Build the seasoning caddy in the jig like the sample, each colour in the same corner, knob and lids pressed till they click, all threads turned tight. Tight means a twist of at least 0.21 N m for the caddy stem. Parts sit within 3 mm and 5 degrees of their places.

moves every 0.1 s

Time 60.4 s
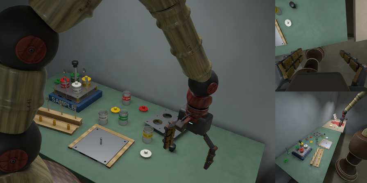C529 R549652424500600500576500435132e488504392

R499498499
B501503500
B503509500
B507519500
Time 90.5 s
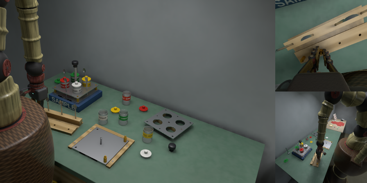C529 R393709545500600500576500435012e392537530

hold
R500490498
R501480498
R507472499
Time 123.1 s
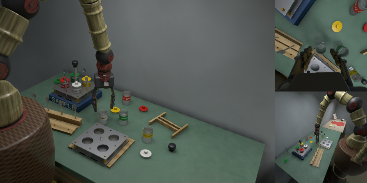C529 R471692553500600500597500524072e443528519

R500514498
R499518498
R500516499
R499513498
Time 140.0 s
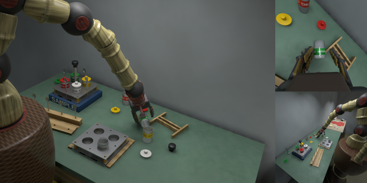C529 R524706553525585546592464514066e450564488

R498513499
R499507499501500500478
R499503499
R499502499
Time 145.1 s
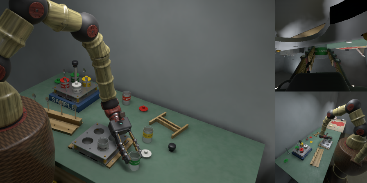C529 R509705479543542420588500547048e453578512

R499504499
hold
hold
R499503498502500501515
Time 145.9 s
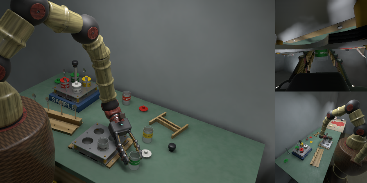C529 R509707479542541419588501547056e454579512

hold
hold
R499493499
R500485500500500500510
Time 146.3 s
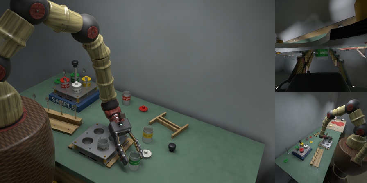C529 R509706479542542420588500547063e454578512

R500479499502500501500
R500477498505500503500
R500477497508500505500
R502478497511500506500
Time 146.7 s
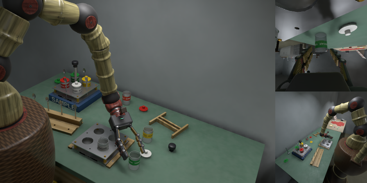C529 R509698479541549423588500547073e452566508

R502482496514500508500
R503486496516501509500
R503488496517501510500
R503489496517500511500
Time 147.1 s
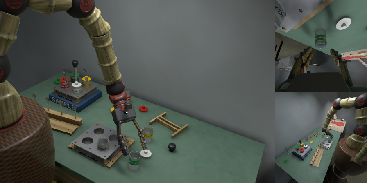C529 R510692477534569436588500547073e451550497

R502488496517500511500
R501489495517500511500
R501489496517500510500
R501492496517500510500
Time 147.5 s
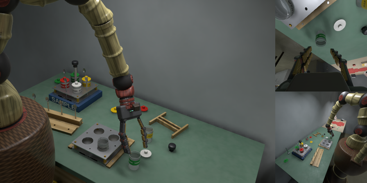C529 R511689476524586456588500547073e451536485

R501495497517500511500
R501499498517500511500
R500503499517500511500
R498507500517501511500
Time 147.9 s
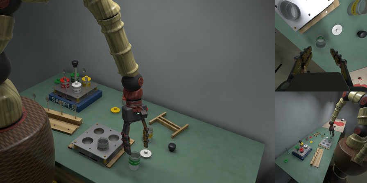C529 R512688475511597479588500547073e457529475

R498508500515500509500
R498508500512500507500
R498505500509500505500
R498503501506500504500
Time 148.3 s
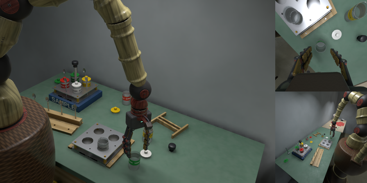C529 R512691475502600495588500547073e465528469

R498500501504500502500
hold
hold
hold
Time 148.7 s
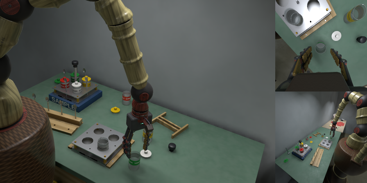C529 R512692476500600500588500547073e466529467

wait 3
R498498500
R497498500
hold
hold
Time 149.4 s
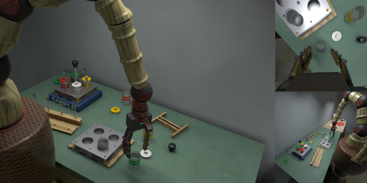C529 R511692476500600500588500547073e466529467

hold
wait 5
R499507500
R498515500
R497519500
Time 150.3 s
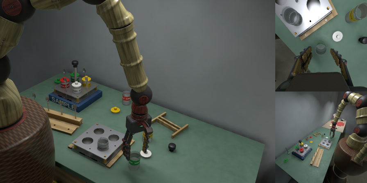C529 R511696476500600500588500547073e468531468

R498516501
R497513501
R497509500500500500471
R498505500
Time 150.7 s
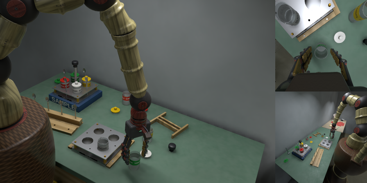C529 R511702476500600500588500547073e470536468

R499503500
hold
hold
hold
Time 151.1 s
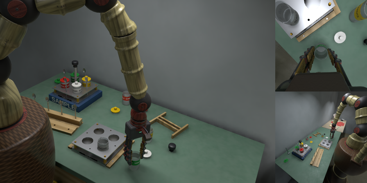C529 R511703476500600500588500547048e471537469

hold
hold
hold
R499489500
R498478501
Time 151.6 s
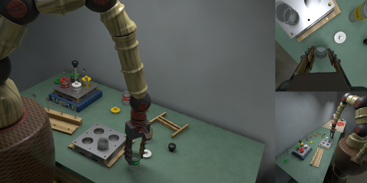C529 R511703476500600500588500547047e471536469

R493469506
R485467512
R476467521
R471467527
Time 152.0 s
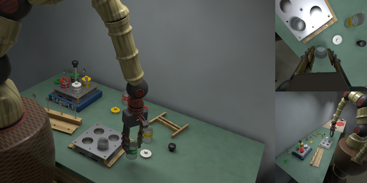C529 R506689481500600500588500547047e462526471

R465471533
R462475536
R459482538
R459488539
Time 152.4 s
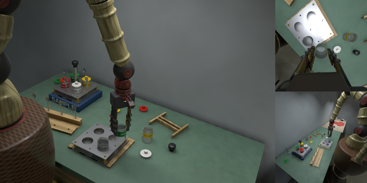C529 R492679496501600499588500547047e449517478

R457496539
R457502539
R461511536
R466518532
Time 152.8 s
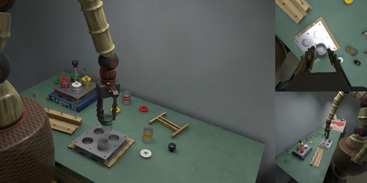C529 R478679511501600499588500547047e441516489

R473520524
R480518518
R488513510
R493509505
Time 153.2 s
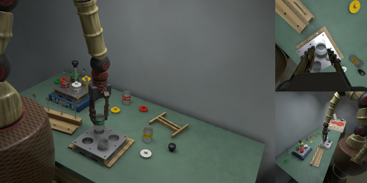C529 R469687521500600499588500547047e440521498

hold
R499501499
hold
hold
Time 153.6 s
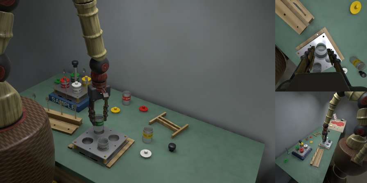C529 R468689522500600500588500547047e441522498

hold
hold
hold
R501498499
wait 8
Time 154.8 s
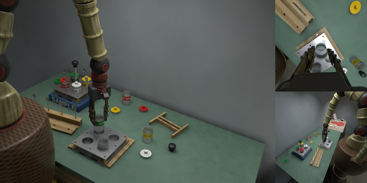C529 R468689522500600500588500547047e441522498

R500503498
R500506497
R500508497
R500507499
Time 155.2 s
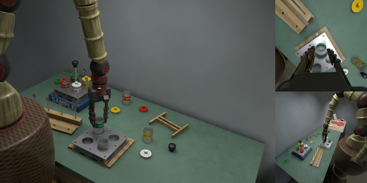C529 R468692522500600500588500547047e442524499

R500509499
R500511499
R500513499
R500512499
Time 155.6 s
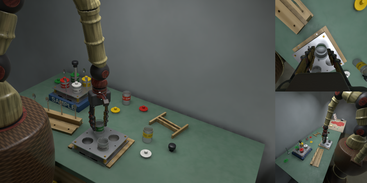C529 R468697522500600500588500547047e444528501

R499509499
R500506499
R500502499
hold
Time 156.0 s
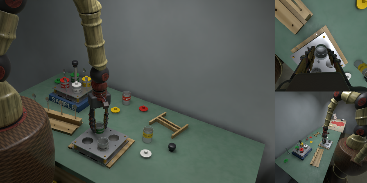C529 R468700522500600500588500547047e446530503

hold
R499500499500499500512
hold
hold
hold
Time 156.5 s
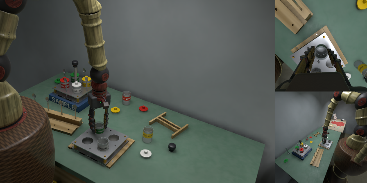C529 R468700522500600500588500547050e446531503

R500498499
hold
R500493498
R500484499
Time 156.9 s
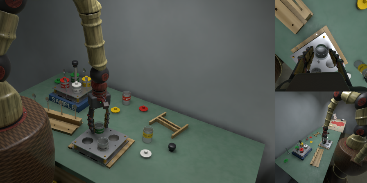C529 R468700522500600500588500547060e446530502

R505476499500500500513
R513473500
R525476500
R536480502
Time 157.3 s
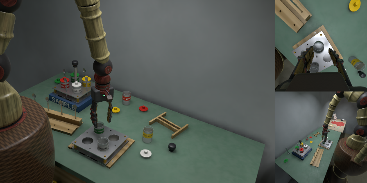C529 R473690522500600500588500547060e444524498

R544486501
R551490502
R554493502
R555495502
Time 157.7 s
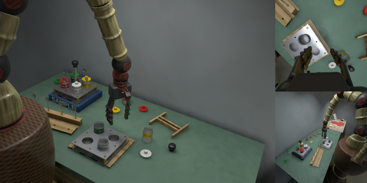C529 R493686522499600500588501547073e451525494

R554495501
R553495501
R550498502
R543506502
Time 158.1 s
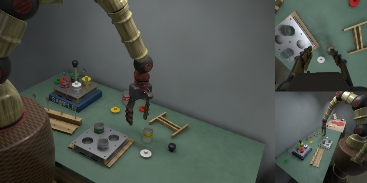C529 R516685521499600500588501547072e461531492

R533511501
R524513501
R514511501
R506509500
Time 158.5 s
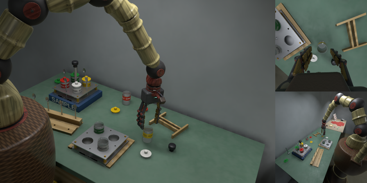C529 R527691521499600500588501547072e468539492

R502505500
hold
hold
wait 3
R497497500
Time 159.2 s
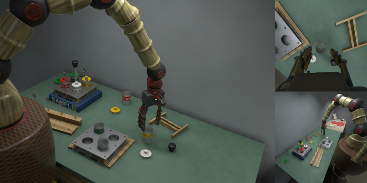C529 R528692521500600500588500547072e469541493

hold
hold
hold
hold
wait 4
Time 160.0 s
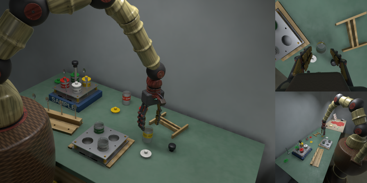C529 R528692522500600500588500547073e469540493

R498507500
R498515501
R498519501
R499516501
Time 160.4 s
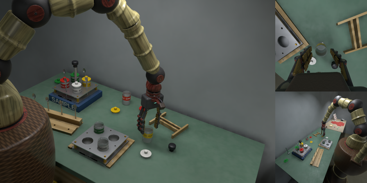C529 R528698522499600500588501547073e471544494

R498512500
R497509499501500499472
R498505499
R498503499
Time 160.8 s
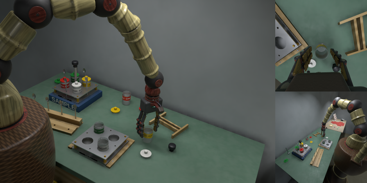C529 R527702522500600500588500547072e472547494

R500500500500500500500
hold
hold
R498498500
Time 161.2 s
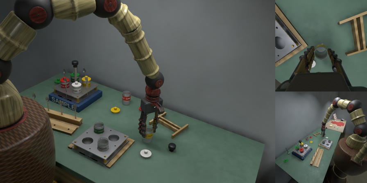C529 R528703522500600500588500547048e472548494

hold
hold
hold
R499489500
R498479499500501500500
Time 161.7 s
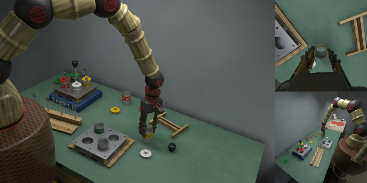C529 R527703522500600500588500547047e472547494

R492471497
R482472494500503500500
R473474492500504500500
R467477490500505500500
